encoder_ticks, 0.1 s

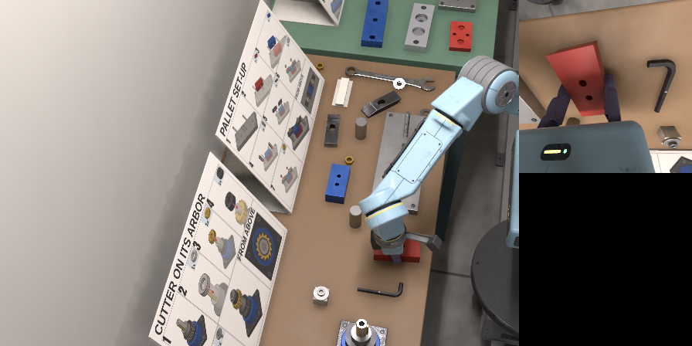R joints -32 42 23 81 -31 81 24, 438 414 19, -20 -2 -98, -11 99 0, 50. Torso joints 445. Base. Camera 419 1350 1617, 19 -56 -81, -97 -22 -7
1689,2528,2312,2965,1696,2966,2325,50,445,0,0,2048

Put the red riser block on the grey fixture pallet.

1689,2517,2314,2953,1687,2995,2304,40,445,0,0,2048
